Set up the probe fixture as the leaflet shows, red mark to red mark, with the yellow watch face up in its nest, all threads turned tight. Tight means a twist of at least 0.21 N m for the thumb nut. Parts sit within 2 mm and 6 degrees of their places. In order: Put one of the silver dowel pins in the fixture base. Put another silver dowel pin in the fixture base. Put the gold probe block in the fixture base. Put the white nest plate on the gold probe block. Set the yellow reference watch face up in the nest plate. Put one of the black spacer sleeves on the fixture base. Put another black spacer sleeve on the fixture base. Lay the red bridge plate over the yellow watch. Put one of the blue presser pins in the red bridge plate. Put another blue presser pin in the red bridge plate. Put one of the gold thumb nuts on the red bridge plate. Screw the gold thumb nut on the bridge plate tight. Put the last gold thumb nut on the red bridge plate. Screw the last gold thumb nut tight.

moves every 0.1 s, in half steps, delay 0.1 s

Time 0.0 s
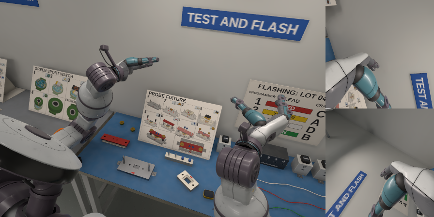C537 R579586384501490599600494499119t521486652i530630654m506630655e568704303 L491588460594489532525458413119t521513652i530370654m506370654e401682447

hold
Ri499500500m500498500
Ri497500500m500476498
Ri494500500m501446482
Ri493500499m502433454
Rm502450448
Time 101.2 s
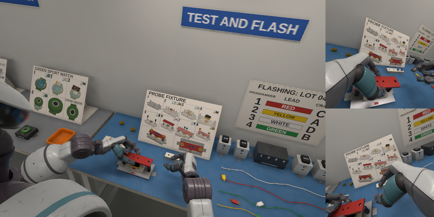C537 R516681398438561550563500577015t522533653i523583655m509554593e535684240 L474692412575561475468501405023t521472653i522413655m509444579e321701368

hold
hold
hold
hold
L500502500500498500500
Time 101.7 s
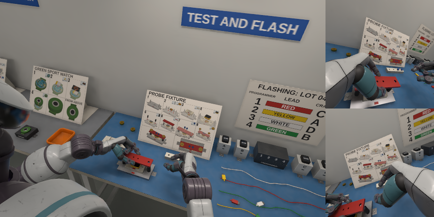C537 R516681398438561550563500577015t522533653i523583655m509554593e535684240 L474692412575561475468501405023t521472653i522413655m509444579e321701367

L501504498500496500500
L499506497
L498506499
L500508500
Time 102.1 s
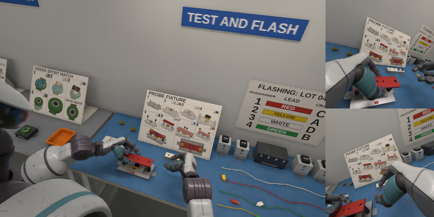C537 R516681398438561550563500577015t522533653i523583655m509554593e535684240 L474693412575561476469501405023t521472653i522413655m509444579e322702366

L500508500
L500512500
L500514500
L500516500
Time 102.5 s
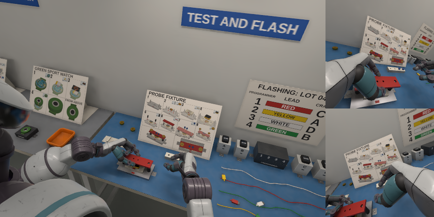C537 R516681398438561550563500577015t522533653i523583655m509554593e535684240 L474695412575561476469501405023t521472653i522413655m509444579e321702365

L500516500
L500512500
L500508500
hold
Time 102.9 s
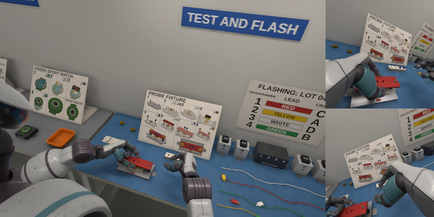C537 R516681398438561550563500577015t522533653i523583655m509554593e535684240 L474698412575561476469501405023t521472653i522413655m509444579e321703363

hold
hold
R520506509499500497500 L500502500t501492499i501508499
R544512518497498497500t500504499i500497499m500500498 Lt499500500i500501500
R572516531494494493500t500501500i500500501m500501500 Lt500501500i500499500
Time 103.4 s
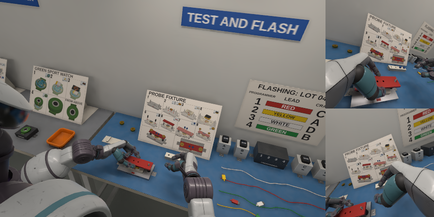C537 R517682399439561550563500577014t522533653i523583655m509554593e536684241 L474699412576561476469501405023t521472653i522413655m509444579e321703363

R586520537494492493500t500501500i500499500m499500500e546472539
R595524541494492493500t500503500i500497500m500500498 Lt500501500i500499500
R595526541494494493500t500499500i500498499m500500501 L500496500t500501500
R594522541493494490500t500499500i500501500 L492480503t500505500i499495500m500500501
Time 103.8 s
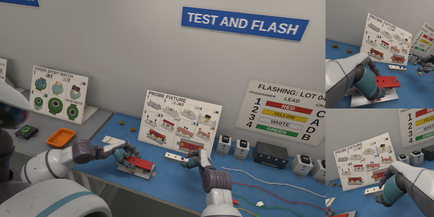C537 R537687407439566544559500581011t522536653i523580654m508554591e545678248 L474699412575561476469501405026t521474653i522411655m509444579e321703363

R588522538493494490500i500502500m500500502 L481460507t500507500i499493500m500501506
R570516530497496492500 L466442511t500506500i499495500m500502509e470472537
R548512520498498495500 L451432515500502500500t501503500m500502509e453460545
R524506511 L435436521m500500507e435448541
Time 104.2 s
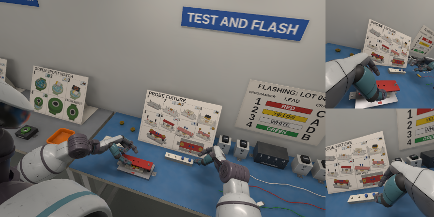C537 R553691414441571539555500584013t522535653i523582654m509554593e551674258 L469690414575561476470501405034t521480653i521405655m509446586e318700367

L425450525m500499505
R500500500 L414472529498504499500
L409490531m500500502
L408500533500502500500
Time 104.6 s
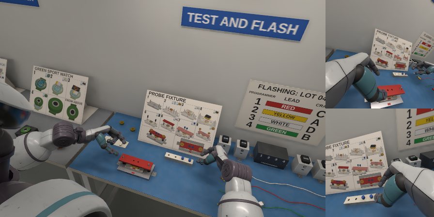C537 R555692415442571539555500584013t522535653i523582654m509554593e552674260 L455681418575561475468500405035t522480653i521404655m509446592e302688373

L413502531
L432500524500502500500
L453500516
L476500509
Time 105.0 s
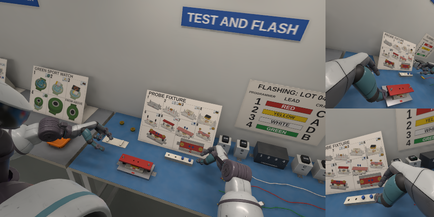C537 R555692415442571539555500583013t522535653i523582654m509554593e552674260 L436681425575561474467501406035t522480653i521404655m509446593e282670372

hold
hold
hold
R484520510
R469540519
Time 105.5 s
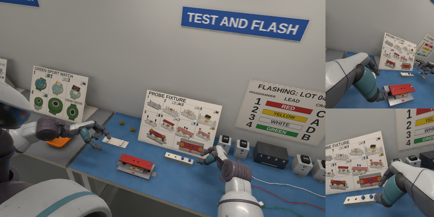C537 R555692415442571539555500583013t522535653i523582654m509554593e552674260 L435681426575561474467500406035t522480653i521404655m509446593e279666372

R458554525 L500502500
R460550526498500499500
R466540522
R477526516
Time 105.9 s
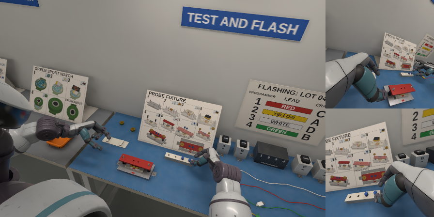C537 R548701419442572538555500584013t522535653i523582654m509554593e548680264 L435681426575561474467500406035t522480653i521404655m509446593e279666372

R488514508
R495508502
hold
hold
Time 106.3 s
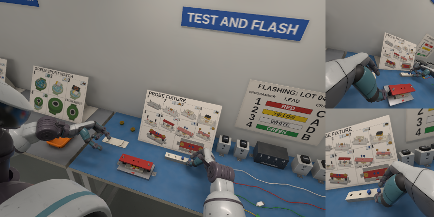C537 R545705421442572538555500584013t522535653i523582654m509554593e546682266 L435681426575561474467500406035t522480653i521404655m509446593e279666372

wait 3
Rt500503500i500498500
Rt500504500i500497500
hold
Rt499503500i500497500
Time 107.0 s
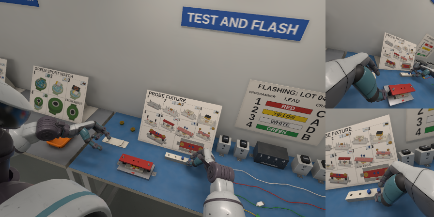C537 R545705421442572538555500584009t522537653i523580654m509554593e546682266 L435681426575561474467500406035t522480653i521404655m509446593e279666372

Rt499503500i500497500
Rt499503500i500497500
Rt500504500i500497500
R499500502t500504500i500497500
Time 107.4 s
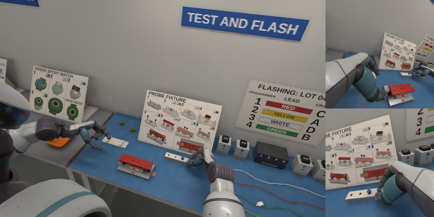C537 R545705421442572538555500584006t521539653i524576655m509554593e546682266 L435681426575561474467500406035t522480653i521404655m509446593e279666372

Rt500505500i501497500
Rt500505500i501496501
R500502500t499505500
Rt500503499i500498499m500500499
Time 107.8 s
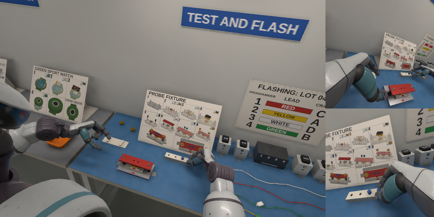C537 R545705421442572538555500584001t522542654i524574656m509554593e546682266 L435681426575561474467500406035t522480653i521404655m509446593e279666372

Rt500506497i500495497m500499496
hold
R500498500t500508498i501493498m500500496
R500490500m500500496
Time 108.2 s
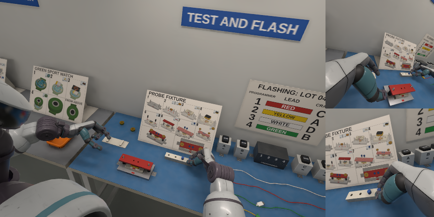C537 R545705421442572538555500584000t522543653i524573654m509554590e546682266 L435681426575561474467500406035t522480653i521404655m509446593e279666372

R500482500t500506499i501495499m500500496
R500478500t500505499m500500496
R500476500m500501498
R500470500
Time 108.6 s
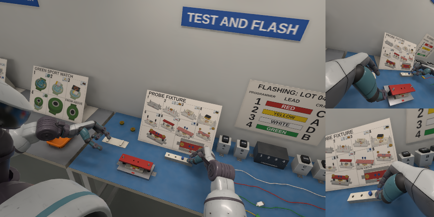C537 R545701421442572538555500584000t522544653i524574655m509554585e546681266 L435681426575561474467500406035t522480653i521404655m509446593e279666372

R483466499500496500500
R452468494500494500500
R424474487500492500500
R405480483500488500500
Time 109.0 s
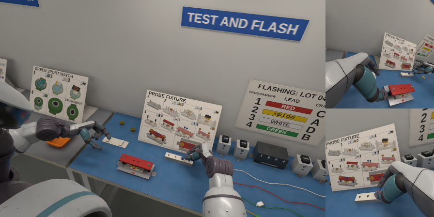C537 R538695420441572536553500585000t521544653i524574655m509555585e548680266 L435681426575561474467500406035t522480653i521404655m509446593e279666372

R397484484500488500500
R395486485500488500500
R397486484500488500500t501506499i501494499
R396484483500486500500t501507499i501493499m500500499
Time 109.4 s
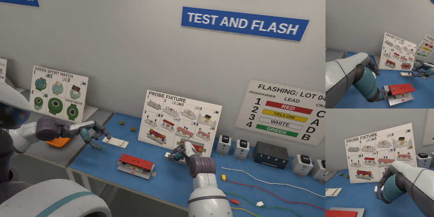C537 R517691417439572532546500589000t521544653i524574655m509555585e545683265 L435681426575561474467500406035t522480653i521404655m509446593e279666372

R396484483500486500500t501507498i501492498m500500498
R396484483498488499500m500500497
R397486484498488499500
R399488485500488500500
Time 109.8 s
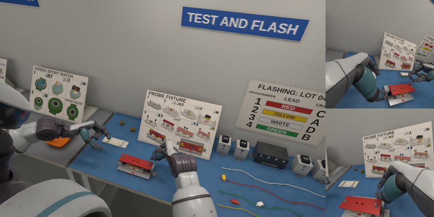C537 R495688413437573526538500593000t521543653i524573655m509555582e541687267 L435681426575561474467500406035t522480653i521404655m509446593e279666372

R418498487500490500500
R447512491499492502500
R477518496i500494498
R492514498t501505499i500496499m500500501
